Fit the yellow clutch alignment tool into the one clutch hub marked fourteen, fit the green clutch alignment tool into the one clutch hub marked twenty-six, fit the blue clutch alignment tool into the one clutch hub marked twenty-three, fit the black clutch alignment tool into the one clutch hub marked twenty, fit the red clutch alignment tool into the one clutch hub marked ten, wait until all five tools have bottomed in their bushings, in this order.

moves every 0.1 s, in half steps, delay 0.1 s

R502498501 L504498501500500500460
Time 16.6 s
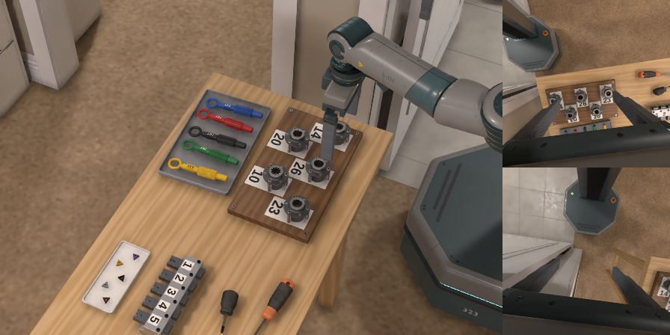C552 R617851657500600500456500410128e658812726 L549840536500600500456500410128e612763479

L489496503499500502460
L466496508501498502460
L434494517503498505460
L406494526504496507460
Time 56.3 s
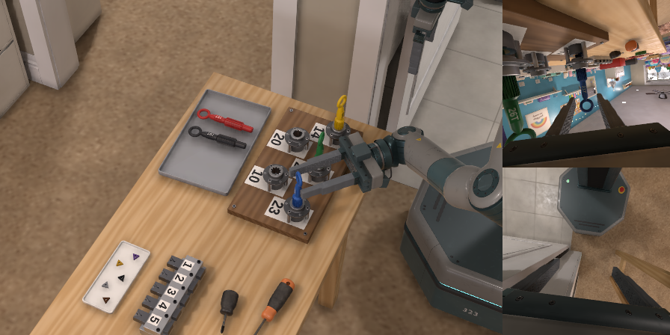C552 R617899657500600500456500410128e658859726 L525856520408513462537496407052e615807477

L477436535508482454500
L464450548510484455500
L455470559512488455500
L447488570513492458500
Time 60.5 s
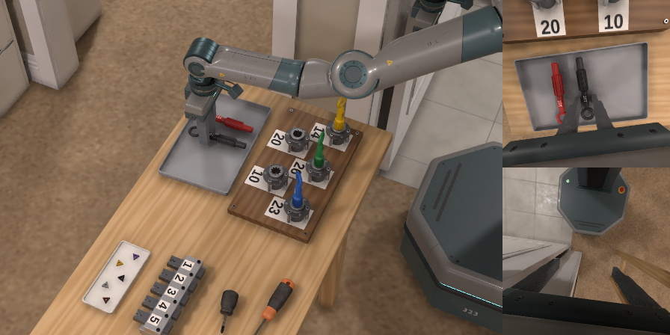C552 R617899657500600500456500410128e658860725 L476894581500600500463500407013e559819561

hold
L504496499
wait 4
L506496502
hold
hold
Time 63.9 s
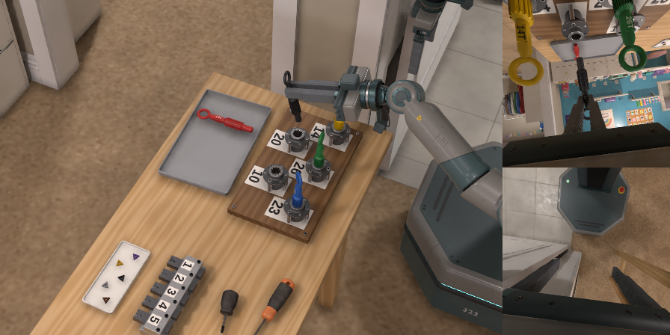C552 R617899657500600500456500410128e658859726 L525844574408518534466500406012e651855497

L522542496511498533500
L515548500
L508538500
L504524501
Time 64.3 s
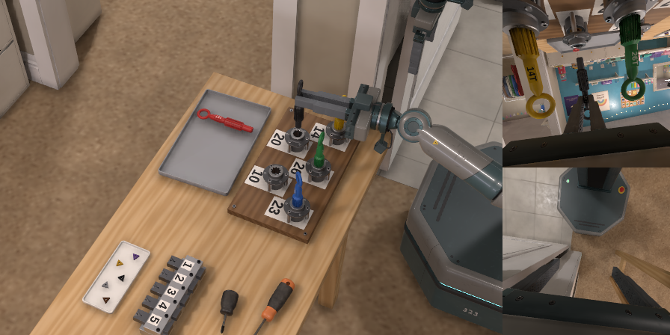C552 R617899657500600500456500410128e658859726 L529852573406500533467499406012e666866510

hold
hold
hold
hold
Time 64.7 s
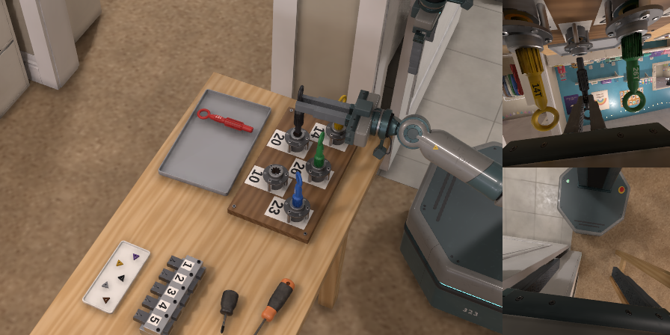C552 R617899657500600500456500410128e657859726 L529854573406500533467499406012e667866511

hold
hold
L502498501
L500498500
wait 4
L503498497502500501500
L504500495
L504506495
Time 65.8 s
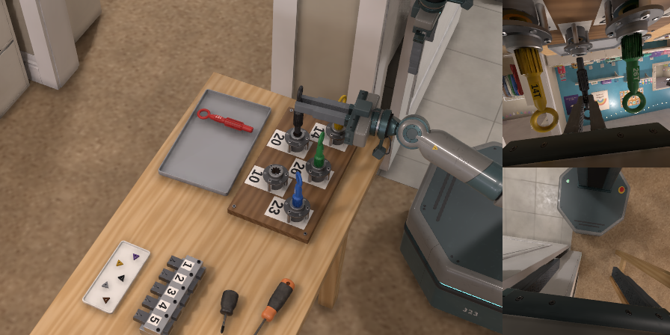C552 R617899657500600500456500410128e658859726 L528854573406500533467500406012e667866511

L502508499
L502512501
L502512501
L502512501
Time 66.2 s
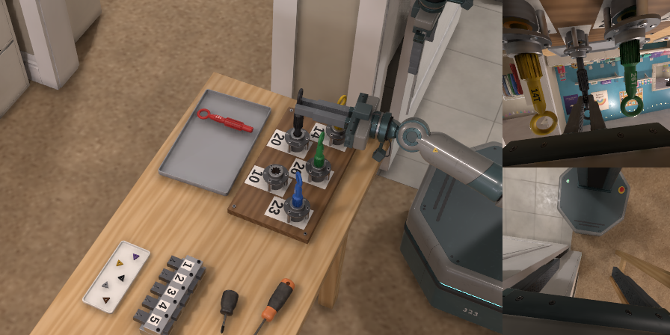C552 R617899657500600500456500410128e658859726 L528856572406500533467500406012e667867512

L502512501
L504512501
L504512501
L504512501
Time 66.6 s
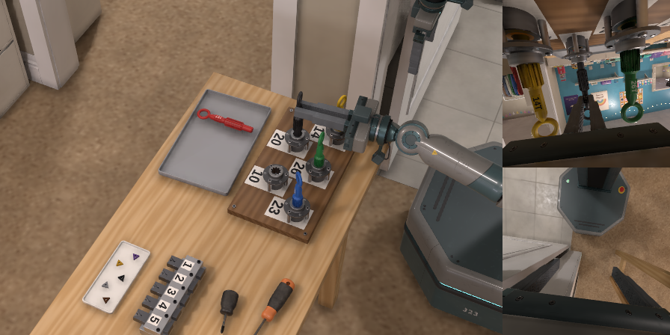C552 R617899657500600500456500410128e658859726 L528858572406500533467500406012e668867513

L502512501
L502512501
L502512501
L502512501
